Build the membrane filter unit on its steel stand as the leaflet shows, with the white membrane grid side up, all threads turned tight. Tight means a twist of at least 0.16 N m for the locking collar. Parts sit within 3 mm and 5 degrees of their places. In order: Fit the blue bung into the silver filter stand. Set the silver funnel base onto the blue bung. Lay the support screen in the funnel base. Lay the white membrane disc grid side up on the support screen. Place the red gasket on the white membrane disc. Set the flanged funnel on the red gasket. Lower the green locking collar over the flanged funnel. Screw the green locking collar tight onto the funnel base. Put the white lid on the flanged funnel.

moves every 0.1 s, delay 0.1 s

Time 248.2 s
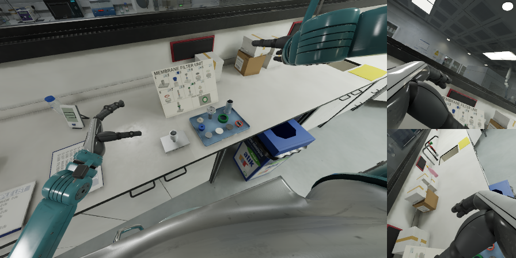C552 R557543361462530587589538526096t515488623i521606624m504606625e613505281 L445577319576513563554541427096t515512623i521394624m504394625e402605206

hold
B503496505
B511486518
B519475531
B522471535
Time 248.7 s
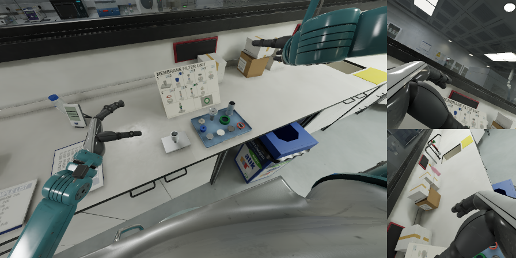C552 R557542361462530587589538526096t515488623i521606624m504606625e614505279 L445577319576512563554541427096t515512623i521394624m504394625e401605207

B518477528
B508489513
hold
hold
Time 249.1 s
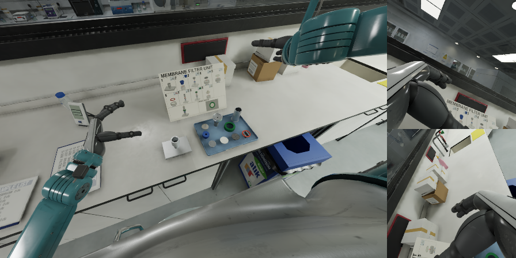C553 R557543361462531587589539525096t515488623i521606624m504606625e613505280 L445577319576513563554541426096t515512623i521394624m504394625e401605205

hold
hold
hold
hold
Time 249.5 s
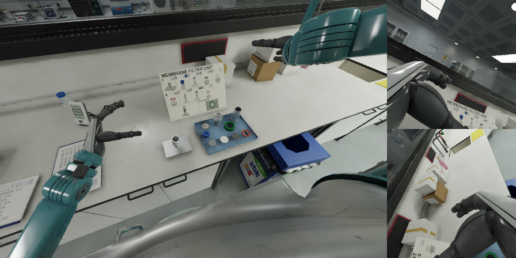C552 R557543361462530587589538526096t515488623i521606624m504606625e613505280 L445577319576513563554541427096t515512623i521394624m504394625e401605205

hold
hold
hold
hold
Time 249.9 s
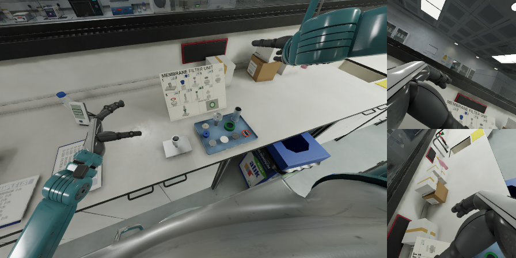C552 R557543361462530587589538526096t515488623i521606624m504606625e613505281 L445577319576513563554541427096t515512623i521394624m504394625e402605206

L499506501498500500500
L498529507489500501500
L498566514475500503500e498499505
L498595512465501506500e499500508
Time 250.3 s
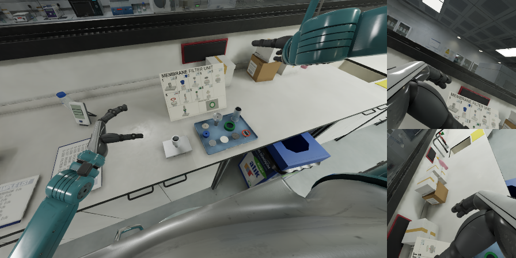C552 R557543361462530587589538526096t515488623i521606624m504606625e613505281 L445586321576521562554533422096t515512623i521394624m504394625e401604206

L499596501464503506500e498500507
L499569494474504505500e497499505
L499532495487502502500
hold
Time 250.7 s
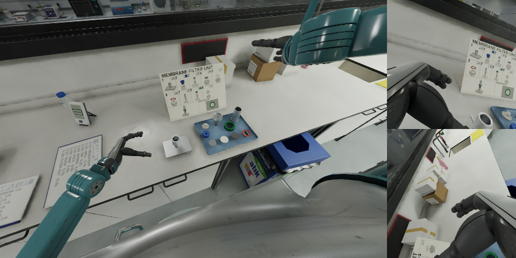C552 R557543361462530587589538526096t515488623i521606624m504606625e613505281 L444621321576549543549501413096t515512623i521394624m504394625e400604209

hold
L500499500
hold
R499502500499500501500
R498507499497500504500
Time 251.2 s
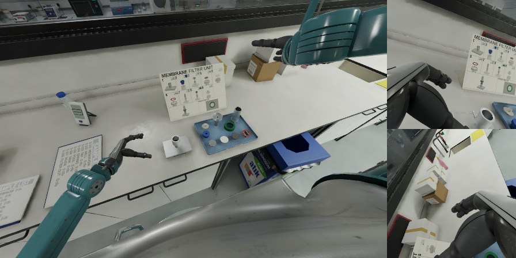C552 R557543361462530587589538526096t515488623i521606624m504606625e613505281 L444621321575550543549500413096t515512623i521394624m504394625e400604209

R496515498494500509500
R493524496490500515500e506513501
R489531493486500521500e508517501
R483535490482500527500e509522501
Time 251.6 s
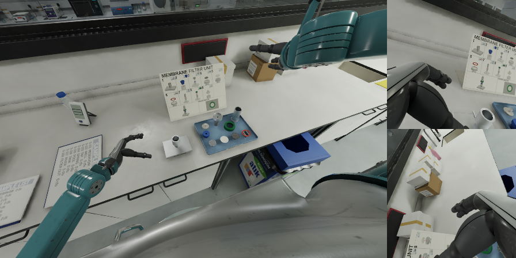C552 R555549360458533585583551522096t515488623i521606624m504606625e615508281 L444621321575550543549500413096t515512623i521394624m504394625e400604209

R477537486479501532500e511527501
R471537482477502537500e511533501
R465533479474504543500e510537500
R460525477471507548500e509541499
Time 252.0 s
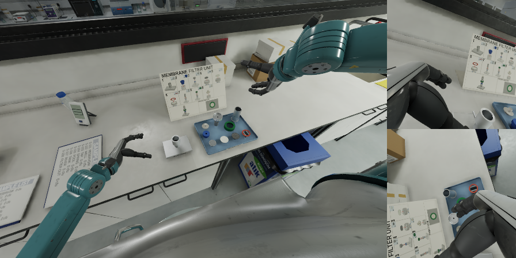C552 R545564354444532576550586500096t515488623i521606624m504606625e619520282 L444621321575550543549500413096t515512623i521394624m504394625e400604209

R457513477469510552500e508545497
R458501481467512556500e506549496
R463490488464515558500e503552493
R472481497461518560500e501551490
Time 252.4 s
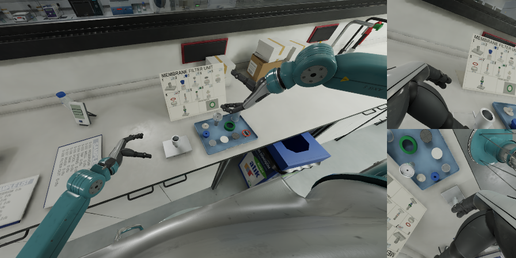C552 R527570345435518574477588458096t515488623i521606624m504606625e622537281 L444621321575550543549500413096t515512623i521394624m504394625e400604209

R482476507459521561500e498552488
R496477518457523561500e494555485
R511482527456524560500e490556482
R523495534454525558500e487554480
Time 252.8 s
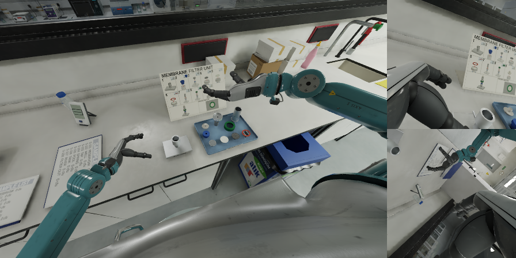C552 R520561348448511585415503447096t515488623i521606624m504606625e621558276 L444621321575550543549500413096t515512623i521394624m504394625e400604209

R532511536453526556500
R536528534452525554500
R536544528452524550500e478544477
R532557519453523546500e475541476
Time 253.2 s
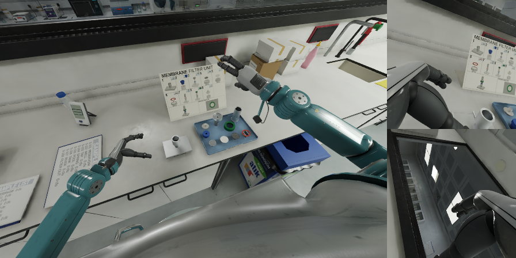C552 R535568363462539584450415517096t515488623i521606624m504606625e613583266 L444621321575550543549500413096t515512623i521394624m504394625e400604209

R524566509455521542500
R515569500457519538500
R507568492459516534500e477525481
R500562485463513529500e478522482
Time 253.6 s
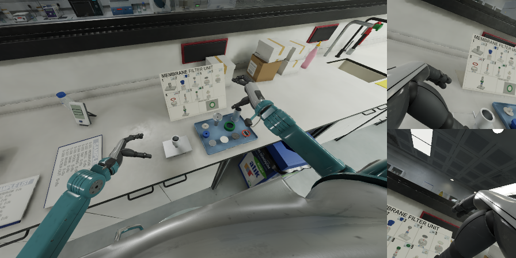C552 R543592366455561565507429570096t515488623i521606624m504606625e605593259 L444621321575550543549500413096t515512623i521394624m504394625e400604209

R495554481468511525500e480518484
R491544481473508521500e483513487
R490535482478506516500e486510490
R491525485483504512500e490507493
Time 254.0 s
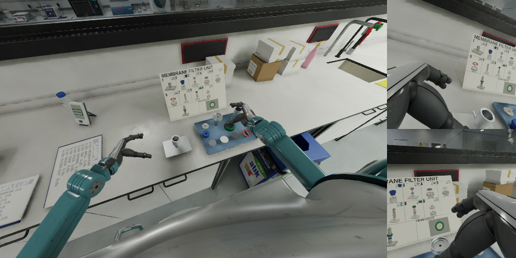C552 R541616358438566543539478589096t515488623i521606624m504606625e596601252 L444621321575550543549500413096t515512623i521394624m504394625e400604209

R494516489489503508500
R497507495494501503500
hold
R500500500500500500500
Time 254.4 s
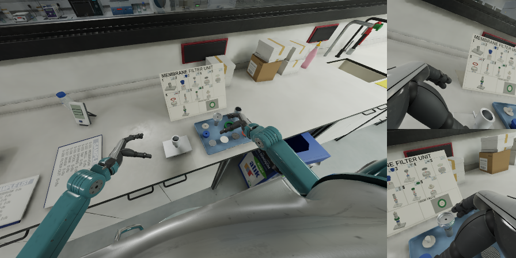C552 R538624353431564534545500589096t515488623i521606624m504606625e593603250 L444621321575550543549500413096t515512623i521394624m504394625e400604209

R500500500
hold
hold
Li498500500m500512501
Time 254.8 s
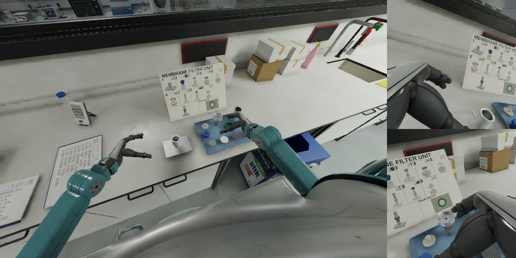C552 R538624353431564534545500589096t515488623i521606624m504606625e593603250 L444621321575550543549500413096t515512623i521394624m504394625e400604209

Li496500500m500543488
Li495500500m501558464
Lm502543455
Li498500500m502520466
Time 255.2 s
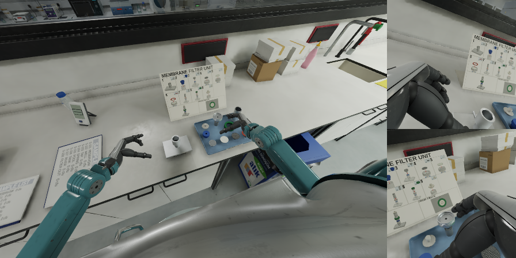C552 R538623353431564534545500589096t515488623i521606624m504606625e593603250 L444621321575550543549500413076t515512623i517395624m505447602e400604209

Lm501505485
Lm500502493
Lm500500495
Rm500499500
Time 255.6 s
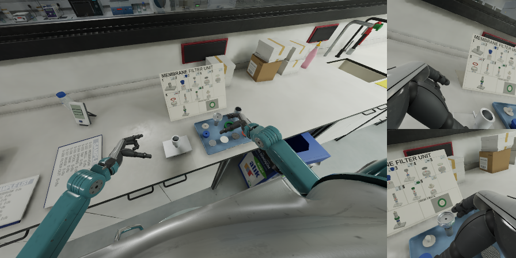C552 R538623353431564534545500589096t515488623i521606624m504606625e593603250 L444621321575550543549500413072t515512623i516395624m506456577e400604209

Ri498500500m500488501
Ri496500500m500457488
Ri495500500m501442464
Rm502457455
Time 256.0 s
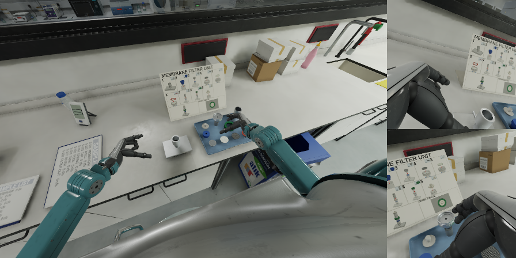C552 R538623353431564534545500589088t515488623i518605624m504575620e593603250 L444621321575550543549500413072t515512623i516394624m506456574e400604209

Ri498500500m502481466
hold
Rm500498493
Rm500499495
